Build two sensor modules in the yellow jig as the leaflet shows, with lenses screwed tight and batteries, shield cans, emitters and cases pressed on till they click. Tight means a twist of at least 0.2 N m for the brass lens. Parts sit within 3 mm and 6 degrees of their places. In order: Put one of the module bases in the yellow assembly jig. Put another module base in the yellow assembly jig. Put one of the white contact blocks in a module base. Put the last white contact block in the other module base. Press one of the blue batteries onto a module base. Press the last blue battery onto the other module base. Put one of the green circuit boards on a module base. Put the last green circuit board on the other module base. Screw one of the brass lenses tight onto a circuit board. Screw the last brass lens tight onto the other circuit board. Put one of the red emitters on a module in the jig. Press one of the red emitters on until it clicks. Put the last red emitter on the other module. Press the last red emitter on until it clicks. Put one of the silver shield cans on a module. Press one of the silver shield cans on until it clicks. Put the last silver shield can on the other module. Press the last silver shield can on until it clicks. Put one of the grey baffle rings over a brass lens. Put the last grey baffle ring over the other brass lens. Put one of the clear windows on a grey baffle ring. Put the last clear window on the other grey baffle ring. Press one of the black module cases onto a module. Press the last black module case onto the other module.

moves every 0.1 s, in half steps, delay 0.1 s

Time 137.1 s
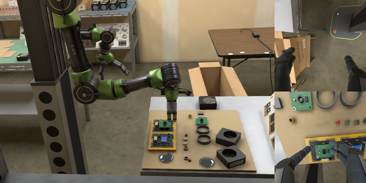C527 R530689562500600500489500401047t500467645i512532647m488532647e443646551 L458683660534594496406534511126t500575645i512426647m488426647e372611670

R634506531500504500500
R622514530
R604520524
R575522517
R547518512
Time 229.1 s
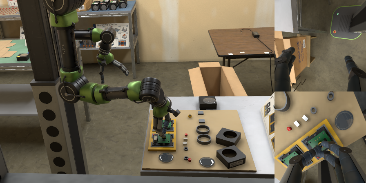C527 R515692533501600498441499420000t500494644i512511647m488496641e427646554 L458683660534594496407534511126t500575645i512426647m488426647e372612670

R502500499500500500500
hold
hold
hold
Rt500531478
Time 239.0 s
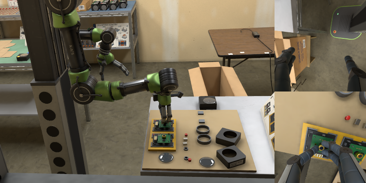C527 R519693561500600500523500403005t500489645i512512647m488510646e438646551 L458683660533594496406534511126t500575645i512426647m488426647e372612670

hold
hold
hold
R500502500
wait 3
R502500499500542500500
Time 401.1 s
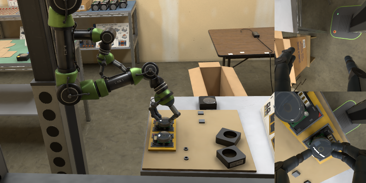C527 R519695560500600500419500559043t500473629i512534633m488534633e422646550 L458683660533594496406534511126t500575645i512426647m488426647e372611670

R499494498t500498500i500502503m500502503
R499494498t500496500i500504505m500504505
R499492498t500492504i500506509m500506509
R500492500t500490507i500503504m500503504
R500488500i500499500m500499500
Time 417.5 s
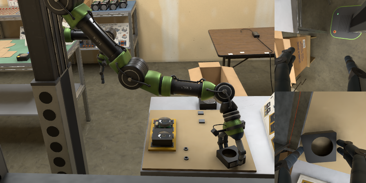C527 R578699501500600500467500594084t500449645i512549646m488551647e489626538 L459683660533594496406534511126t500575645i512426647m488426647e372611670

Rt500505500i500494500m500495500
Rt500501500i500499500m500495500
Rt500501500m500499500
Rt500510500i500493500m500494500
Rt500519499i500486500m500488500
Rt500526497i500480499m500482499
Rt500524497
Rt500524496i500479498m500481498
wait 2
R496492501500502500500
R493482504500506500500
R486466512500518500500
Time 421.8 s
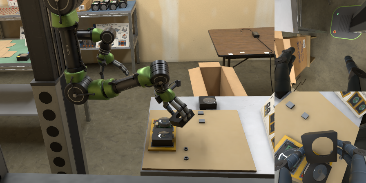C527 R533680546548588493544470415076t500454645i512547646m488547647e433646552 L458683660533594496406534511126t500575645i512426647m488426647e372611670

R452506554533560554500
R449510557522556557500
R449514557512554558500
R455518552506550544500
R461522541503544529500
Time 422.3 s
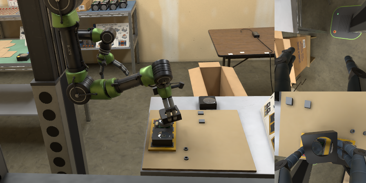C527 R522682557510600500507499400076t500454645i512547646m488547647e435646552 L458683660533594496406534511126t500575645i512426647m488426647e372611670

R474522528502532514500
R483520514
R492514506501510502500
hold
hold
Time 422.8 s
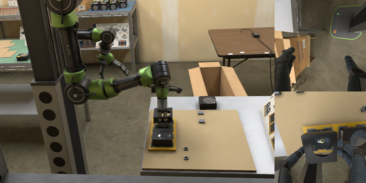C527 R517686562500600500490500401076t500454645i512547646m488547647e431646552 L458683660533594496406534511126t500575645i512426647m488426647e372611670

hold
hold
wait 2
R502500499
hold
hold
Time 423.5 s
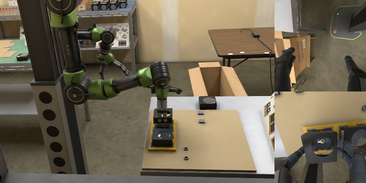C527 R518687562500600500489500401076t500454645i512547646m488547647e431646552 L458683660533594496406534511126t500575645i512426647m488426647e372611670

hold
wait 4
R499506498
R496514498
R496520498
R497522500
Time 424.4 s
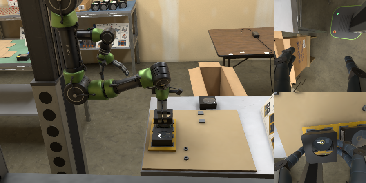C527 R518688562500600500489500401076t500454645i512547646m488547647e431646552 L458683660533594496406534511126t500575645i512426647m488426647e372611670

R500522500
R500522500
R500520500
R500516500
R500514500
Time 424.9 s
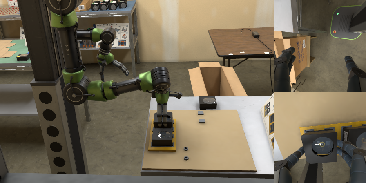C527 R518692562500600500489500401076t500454645i512547646m488547647e430646552 L458683660533594496406534511126t500575645i512426647m488426647e372611670

R499512498
R499510498
hold
hold
hold
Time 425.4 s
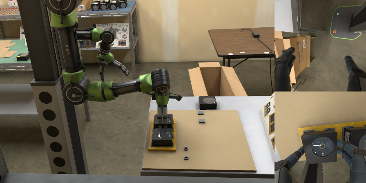C527 R518694562500600500489500401076t500454645i512547646m488547647e430646552 L458683660533594496406534511126t500575645i512426647m488426647e372611670

hold
R498506501t500534493i500471495m500472496
R498512501t500539491i500467494m500468495
R500516500500498500500t500540490i500466494
R500518500m500468495
R500520500
R499522498
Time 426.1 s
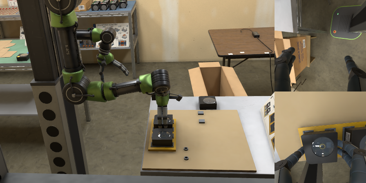C527 R518695562501600500489500401075t500455645i512547646m488547646e430646552 L458683660534594496407534511126t500575645i512426647m488426647e372611670

hold
R499520498
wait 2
R499512498t500535492i500470496m500472496
R499504498t500526496i500478498m500479498
R499500498t500509499i500493500m500493500
R499498498t500499501i500501500m500501500
Rt500498501i500502500m500502500
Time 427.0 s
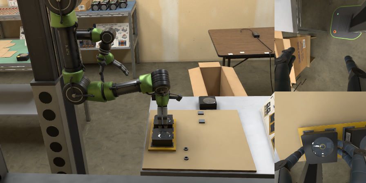C527 R518695562500600500489500401077t500454644i512548646m488548646e430647552 L458683660533594496406534511126t500575645i512426647m488426647e372612670

Rt500498501i500503500m500503500
R498498501500500500500t500497500i500504500m500504500
Rt500492500i500506500m500506500
R500494500t500493500i500504500m500504500
R500488500t500496500
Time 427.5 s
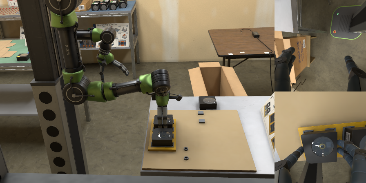C527 R517695562500600500489500401089t500447645i512553646m488553646e430646552 L458683660533594496406534511126t500575645i512426647m488426647e372611670

R497476500
R492462499t500497500i500504500m500504500
R480444501t500491500i500509500m500509500
R469430503t500492500
R457424505
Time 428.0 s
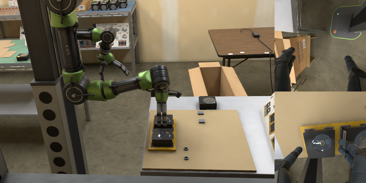C527 R517689562500600500489500401099t500441645i512558646m488558646e430646552 L458683660533594496406534511126t500575645i512426647m488426647e372611670

R453426506i500502500m500502500
R459438504
R469454503
R480474501
R490488501
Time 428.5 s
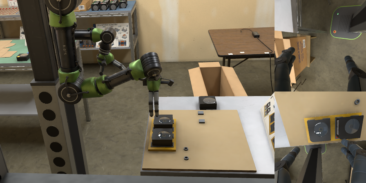C527 R509676563501600500489500401109t500436645i512563646m488563646e425646553 L458683660533594496406534511126t500575645i512426647m488426647e372611670

hold
hold
hold
hold
hold
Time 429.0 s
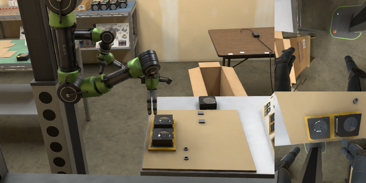C527 R507675563500600500489500401109t500436645i512563646m488563646e424646553 L458683660533594496406534511126t500575645i512426647m488426647e372611670

hold
hold
hold
hold
hold
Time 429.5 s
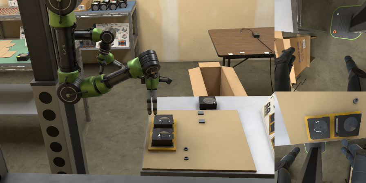C527 R507675563500600500489500401109t500436645i512563646m488563646e424646553 L458683660533594496406534511126t500575645i512426647m488426647e372611670

done
